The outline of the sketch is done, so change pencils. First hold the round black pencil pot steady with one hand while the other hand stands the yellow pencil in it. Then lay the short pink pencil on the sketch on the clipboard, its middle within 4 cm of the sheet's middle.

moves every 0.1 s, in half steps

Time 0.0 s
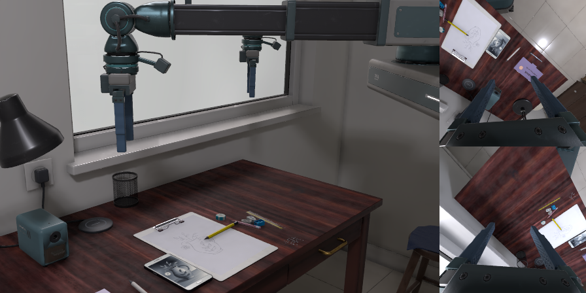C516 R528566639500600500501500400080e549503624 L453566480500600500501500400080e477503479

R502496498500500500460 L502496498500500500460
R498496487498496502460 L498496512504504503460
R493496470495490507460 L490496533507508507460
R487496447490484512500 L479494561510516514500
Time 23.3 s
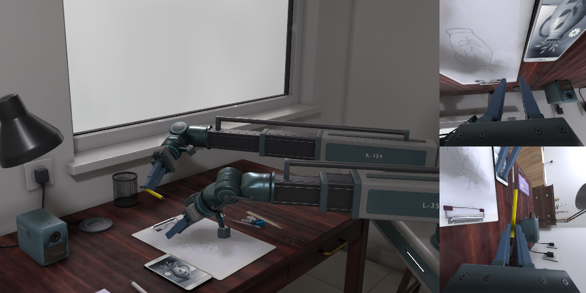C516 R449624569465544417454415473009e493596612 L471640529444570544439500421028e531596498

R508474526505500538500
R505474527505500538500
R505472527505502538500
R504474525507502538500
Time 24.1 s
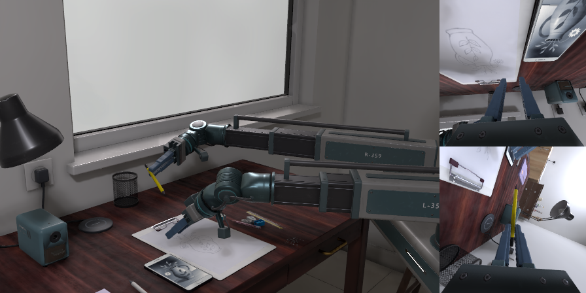C516 R450615580443530423504408461009e508596618 L471640529444570544439500421028e531596498

R502476525514506535500 L492488513503500505500
R502478525516506533500 L481478529506502509500
R502478525518506534500 L466466551512504514500
R502478525520506534500 L455456569515504519500
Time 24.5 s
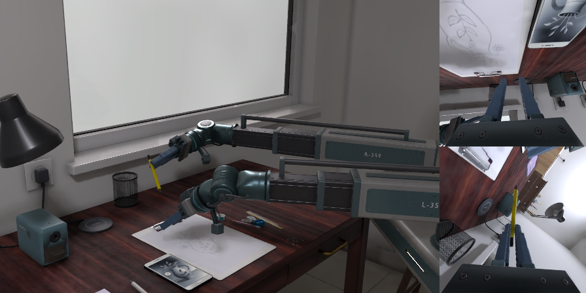C516 R450611586433524429524417450009e514596619 L466635537439563549437500422028e529596501

R500480524521508532500 L449450578516504521500
R500480524521508530500 L449450578517504519500
R499482526523508531500 L449452578515504517500
R497482526523510529500 L449458578513506517500
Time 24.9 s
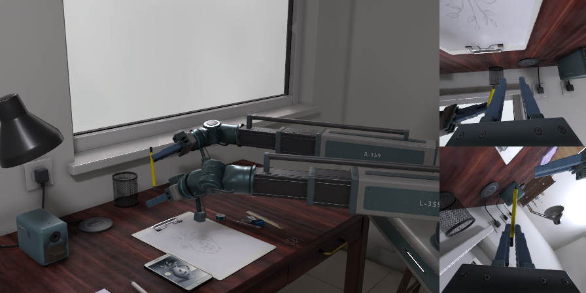C516 R450608591425518437538434436009e519596620 L455627554433548557435500424028e521596511

R498484524525510529500 L447464580510506512500
R498484524526510527500 L445472579508504510500
R497484526526510525500 L447482580505504505500
R497484528528510525500 L447490580504504503500
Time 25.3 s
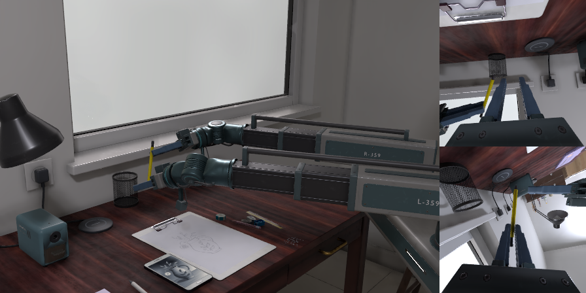C516 R449605597417514446544455422009e523596619 L443623571433542561433500426028e510596523

R494484531528512525500 L445492579502504502500
R492482533528512523500 L447494582500506502500
R491482537528512523500 L447496580500506500500
R488482545528512523500 L447496580500504500500
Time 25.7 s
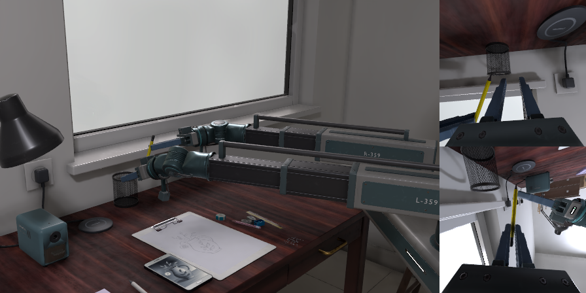C516 R447603605411510455542481411009e525596620 L431622589435542564430500429028e496596537

R482480556527512521500 L450496576500504500500
R476478563525510521500 L455494571
R478482553516506515500 L466494551500502500500
R483488538507504507500 L480494531500502500500
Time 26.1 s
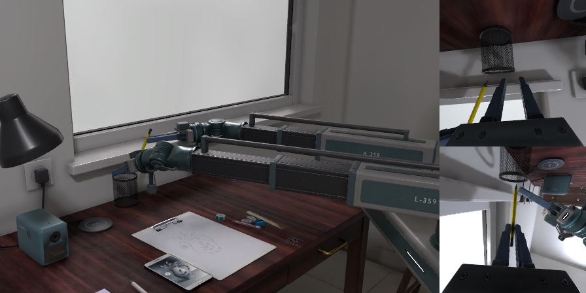C516 R442600617408505462538499408009e522596627 L422622602436542565429500430028e485596550

R492492519 L492494513
hold
L502494498
hold
R501496496502500500500
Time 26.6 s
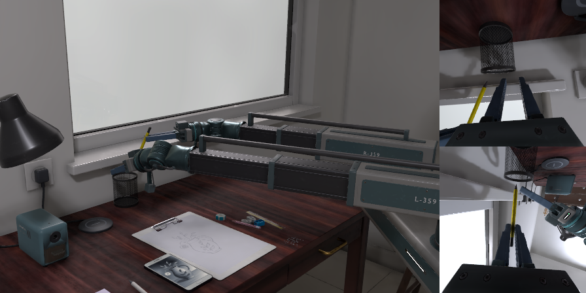C516 R441599618407505462538499407009e521596629 L421622603437542565428500430028e483596552

hold
L500498500
L497506504496500497500
L490516512493500493500
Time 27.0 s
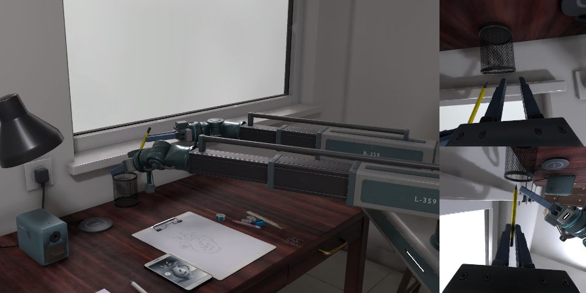C516 R441599618407505463538500407009e521596629 L421623604437543565428500430028e482596552

L478524522490500490500
L476528522488500488500
L485530514488500488500
R502494498 L497524504488502490500
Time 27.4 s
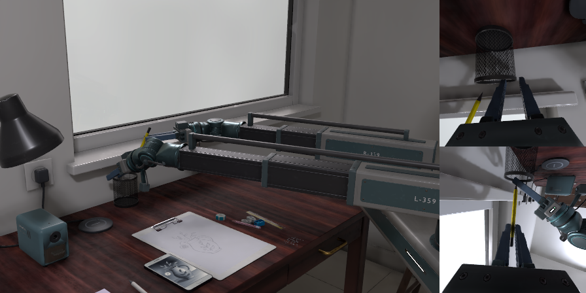C516 R441599618407505462538500407009e521596629 L416630608441553561428500430028e475596559

L502516500491502492500
L502506498
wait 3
L500496498
hold
L501496496
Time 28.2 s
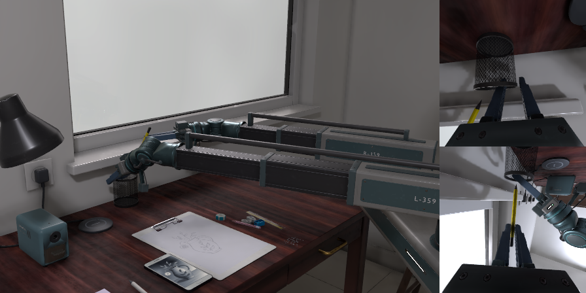C516 R441599618407505462538500407009e521596629 L416632608444558559428500431028e474596560

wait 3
L500496498500500500478
hold
hold
L502494498
hold
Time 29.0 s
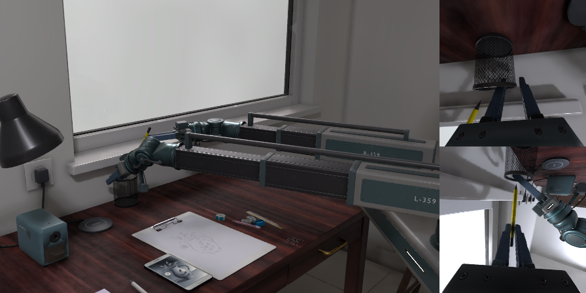C516 R441599618407505462538500407009e521596629 L416632608444558559428500431028e473596559

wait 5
L502496498500500500496
hold
hold
hold
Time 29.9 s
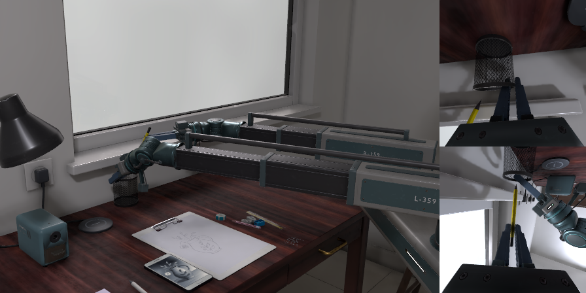C516 R441599618407505462538500407009e521596629 L416632608444558559428500431009e473596559

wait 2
R493508495501500496500
R482520489504500491500
R475536483509498483500
R473548481514498480500
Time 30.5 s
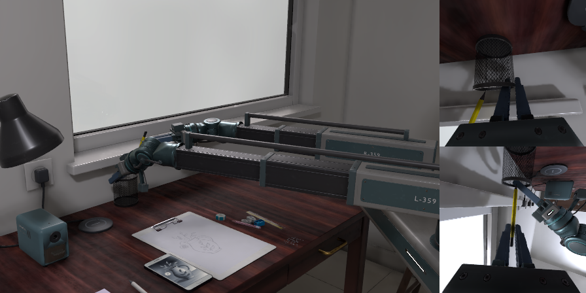C516 R438604616408512462538500408009e517596628 L416632608444558559428500431009e473596560

R475550481518496481500
R481548480519494483500
R485544479521492484500
R489542480523490486500
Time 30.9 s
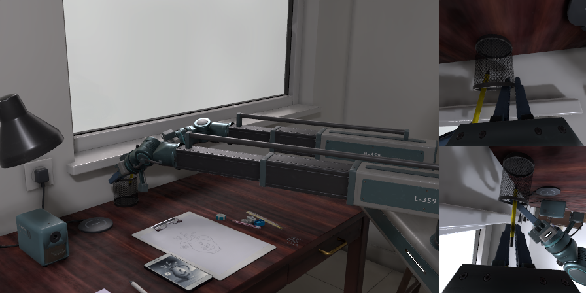C516 R433614613412529461542508410009e510596625 L416632608444558559428500431009e473596560

R491538482523488488500
R493534482520488489500
R495528485516490491500
R496522487514492492500
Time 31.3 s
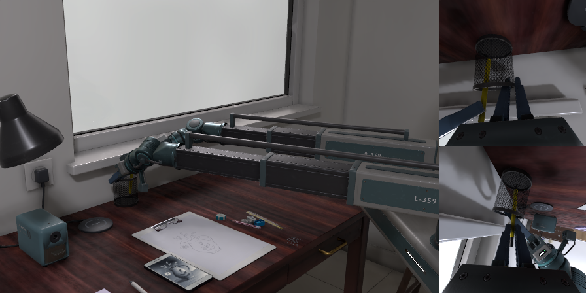C516 R431622609418541460550517415009e505596623 L416632608444558559428500431009e473596560

R497514491509494496500
R499506494507496497500
hold
hold
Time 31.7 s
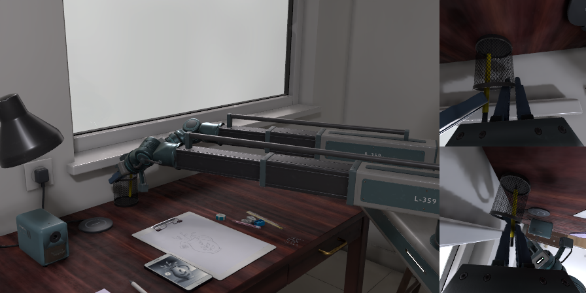C516 R430625608421545459553520418009e503596623 L416632608444558559428500431009e473596560

hold
hold
R502496498500500500514
hold
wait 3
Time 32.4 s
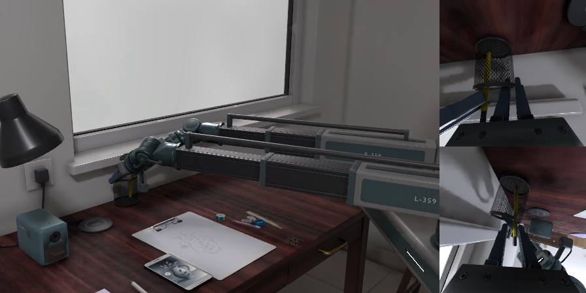C516 R431625608421545459553520418023e503596623 L416632608444558559428500431009e473596559

hold
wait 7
R515494507 L502496498500500500512
R534490514500500502500
R558488527497500504500
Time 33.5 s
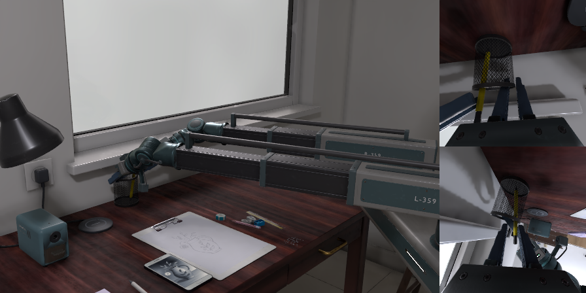C516 R435624610420544459553520418023e506596624 L416633608444558559428500431020e473596560

R575488534497500504500
R585500534502500498500
R587520526506500489500 L502492498502500502500
R581540515510500479500 L508480491505500505500
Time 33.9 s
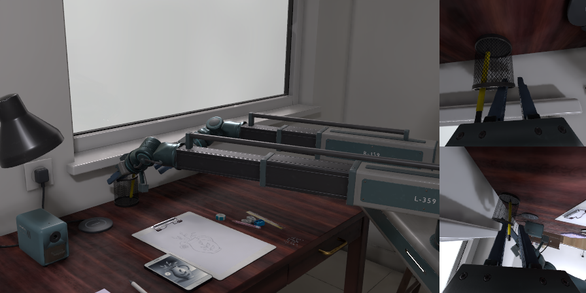C516 R453627617422549460554519418023e521596629 L416632608443557559428500431021e474596559

R574552507515500474500 L517466483512500512500
R566552504515498472500 L537452462517500517500
R560548503513500472500 L558444448519498518500
R542534502510500479500 L578456441516496513500
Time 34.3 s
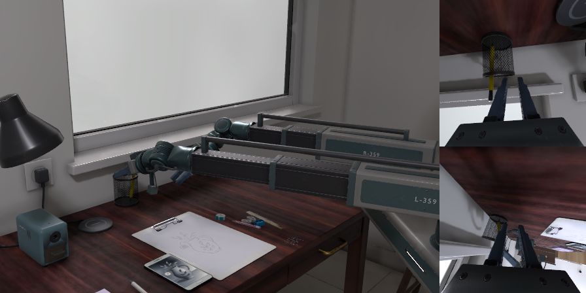C516 R466638618433566465558516420023e529596627 L425623599437543565428500430021e485596550

R527520499508500487500 L591474445507496507500
R514508499 L600490455502494502500
L606496464500492500500
R502498500 L609500471498490498500
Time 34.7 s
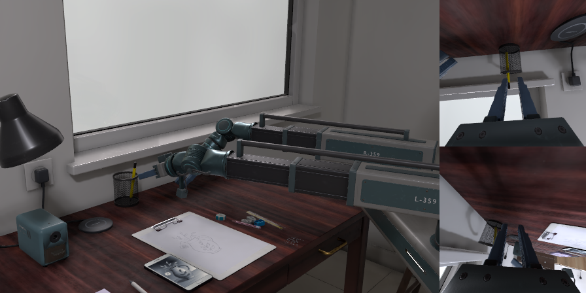C516 R468640618436569467558516420023e530596625 L447622591433541562432500427021e507596541

L609504471498490498500
L607506473496490497500
R500496498500500500500 L609510473495490495500
L609516471493490493500
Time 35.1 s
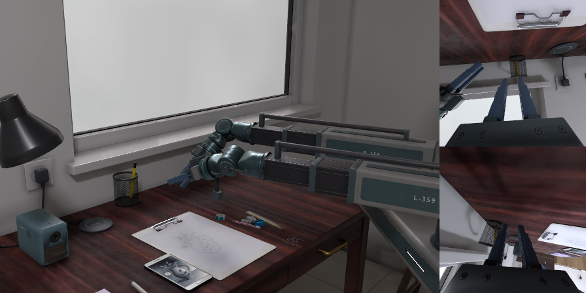C516 R468640618436570467558516420023e530596626 L470624585430545556438500422021e532596538

L607522473492490490500
L607530473490490486500
L604538474487490481500
L604548474484490477500
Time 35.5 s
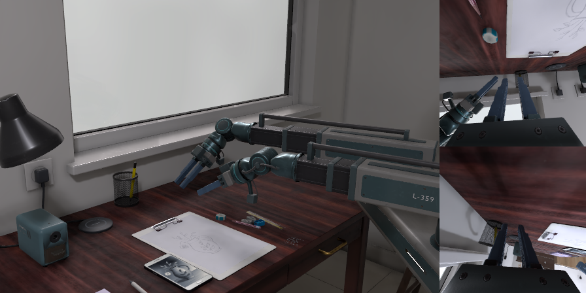C516 R468640618436570467558516420023e530596626 L492632579432557546444500417021e553596536

L600554473483490472500
L598556473483492470500
L594552476483492470500
L570538482486494477500
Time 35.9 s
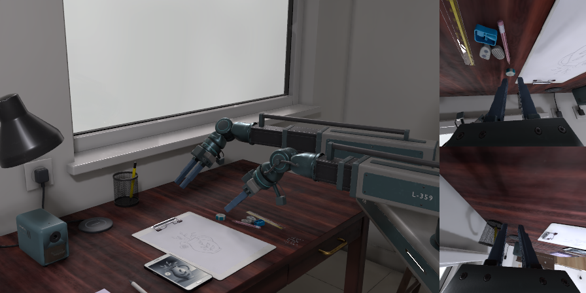C516 R468640618436570467558516420023e530596626 L512643574442574534449500414021e566596537

L545524488491496484500
R502498498 L523512494496498491500
hold
hold
L500498498
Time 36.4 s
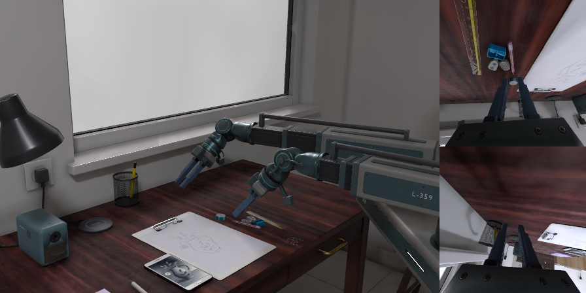C516 R468640618436570467558516420023e530596626 L516645573446578531450500413021e568596538

hold
hold
L500500498498500498500
L498504500497500495500
L498508500495500493500
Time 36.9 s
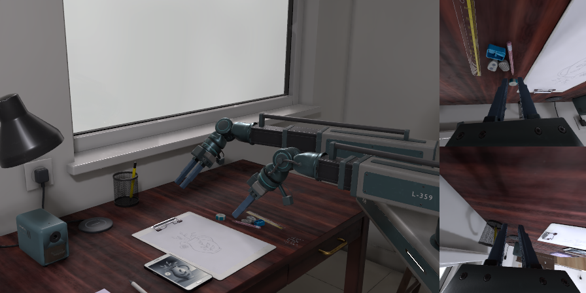C516 R468640618436570467558516420023e530596626 L515646573447580530450500413021e567596538

L498510500496500491500
L498510500496500491500
L498508500496500491500
L498508500495502493500
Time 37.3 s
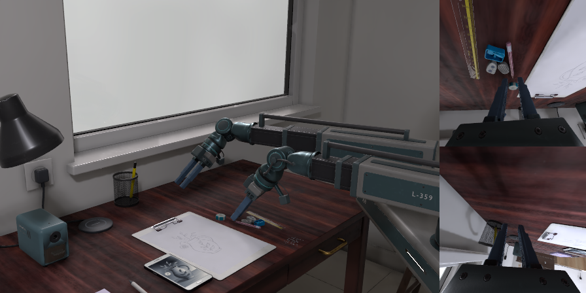C516 R468640618436570467558516420023e530596626 L515648573453584527450500413021e563596541

L498508500496502491500
L500510500496500491500
L502510498494500489500
L502508498496500491500
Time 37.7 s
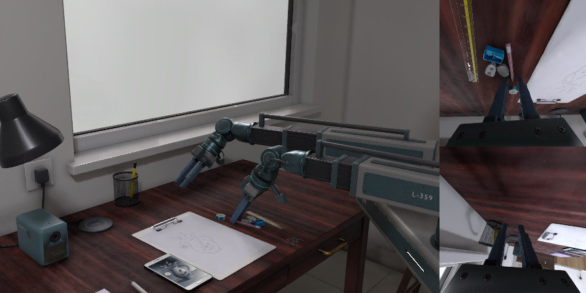C516 R468640618436570467558516420023e530596626 L514651573459588524449500414021e559596543

L500506498495500493500
L502504498495500495500
L502504498497500495500
L500498498502500500500
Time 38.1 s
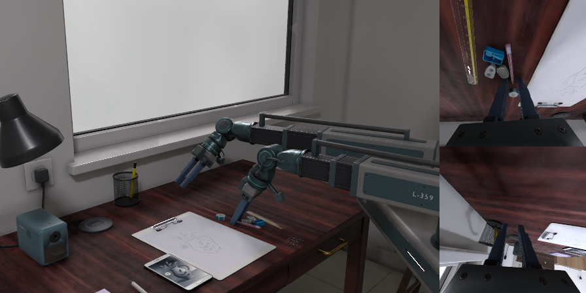C516 R468639618436570467558516420023e530596625 L514652573462590522449500414021e557596544

L500498498502500502500
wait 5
L500496498
hold
hold
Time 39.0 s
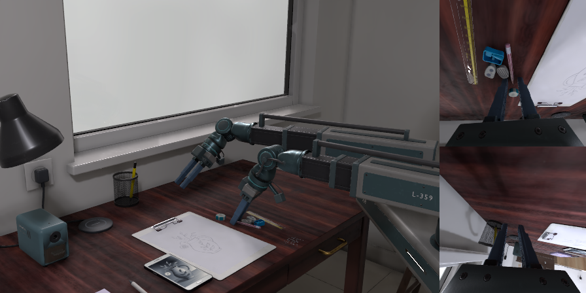C516 R468640618436570467558516420023e530596626 L514652573461589523449500414021e558596543

L500496498500500500485
hold
hold
hold
hold
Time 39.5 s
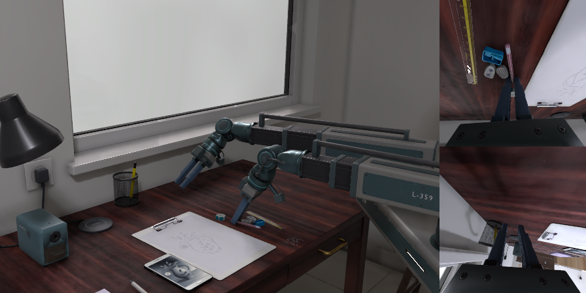C516 R468640618436570467558516420023e530596626 L514652573461589523449500414007e558596543

L502496500
hold
L502496498500500500497
hold
hold
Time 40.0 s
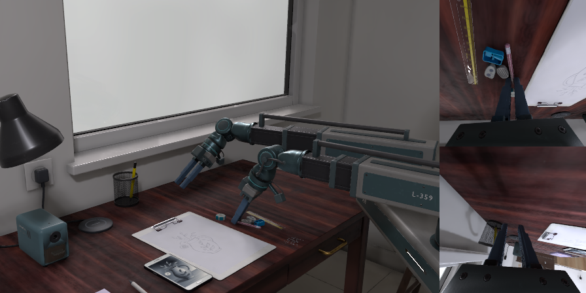C516 R468640618436570467558516420023e530596626 L514652573461589523449500414006e558596543

hold
L500492500503500505500
L500484500506500511500
L502474498511500518500
L497464493514500525500
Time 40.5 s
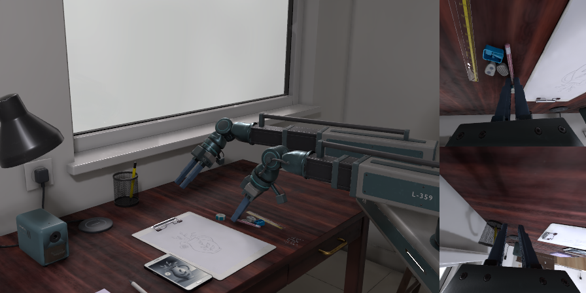C516 R468640618436570467558516420023e530596626 L514649573455585527449500414006e561596541

L482458476515500527500
L463460459514500523500
L443474443510500514500
L431490433503500505500
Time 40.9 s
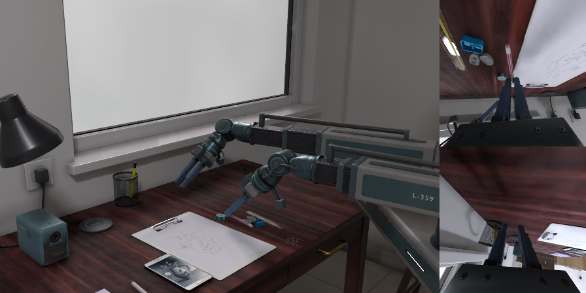C516 R468640618436570467558516420023e530596626 L507643566442574534449500414006e563596531

L424500427498500498500
L426506428497500495500
L431514435494500491500
L439522442489500484500
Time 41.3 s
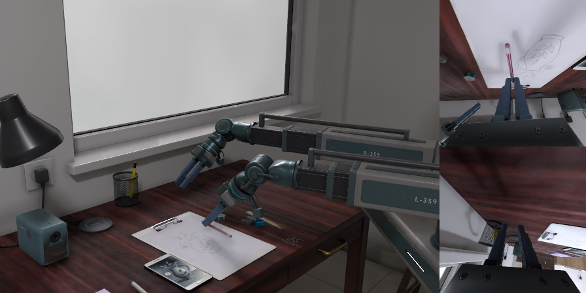C516 R468640618436570467558516420023e530596626 L491644551446577533449501414006e547596521

L460526462489498482500
L481522480489498484500
L496516491490500488500
L499508496494500491500
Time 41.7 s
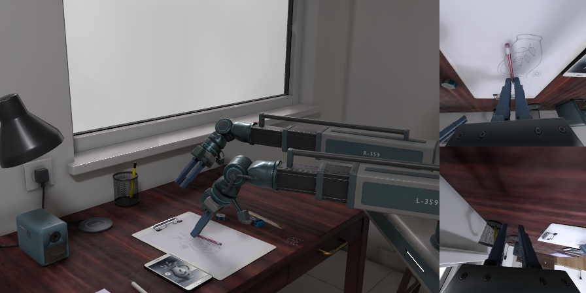C516 R468640618436570467558516420023e530596626 L485649546455585526449500414006e536596520

hold
L502498498
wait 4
L502496500
hold
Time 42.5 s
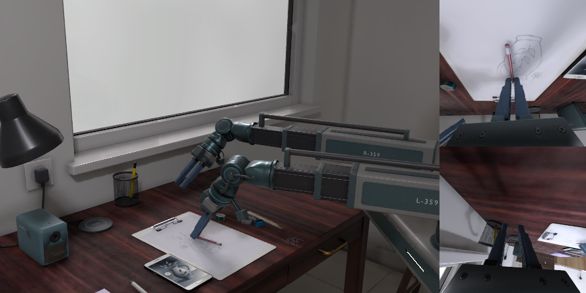C516 R468640618436570467558516420023e530596626 L485650546457586525449500414006e535596521

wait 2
L502496500500500500540
L502496500500500500540
L502496498500500500540
L502496498500500500540
L502496498500500500534
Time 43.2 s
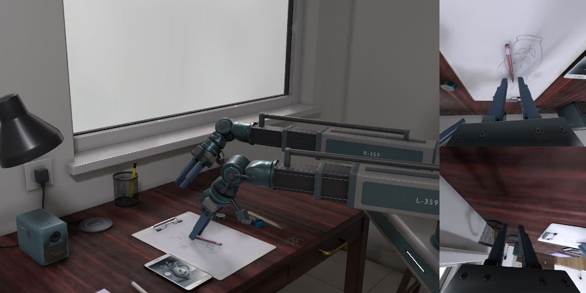C516 R468640618436570467558516420023e530596626 L485650546457586526449500414030e535596521

hold
hold
hold
hold
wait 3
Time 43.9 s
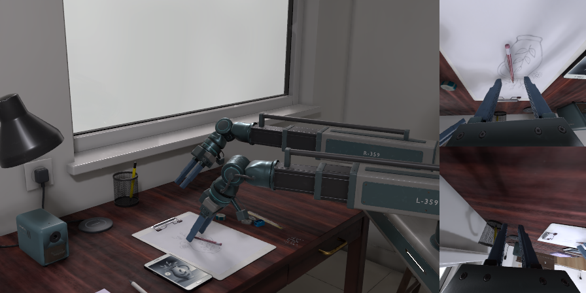C516 R468640618436570467558516420023e530596626 L485650546457586526449500414050e535596521

L502492498502500502500
L502486498506500509500
L505472497511500518500
L507458495516500525500
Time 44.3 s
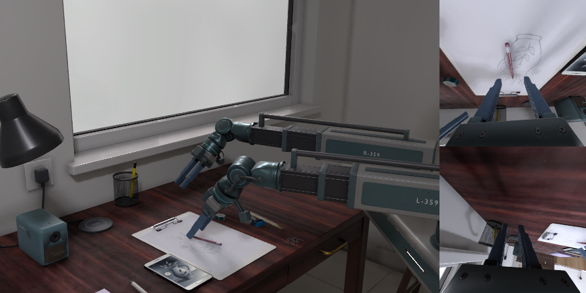C516 R468640618436570467558516420023e530596626 L485647546449581530449500414050e539596519

L507448495517500531500
L507442497519500532500
L506438499519500532500
L505432497518500534500
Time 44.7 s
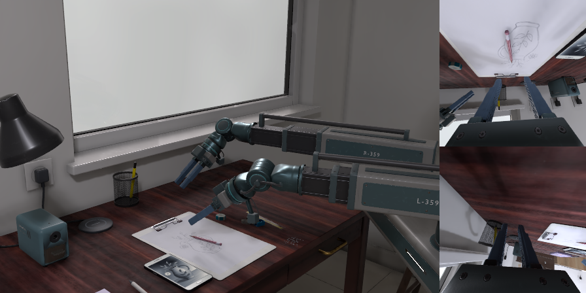C516 R468640618436570467558516420023e530596626 L486635546433562540449500414050e550596513

L505430497519500532500
L505430497519500532500
L505438497515500527500
L505454497511500518500
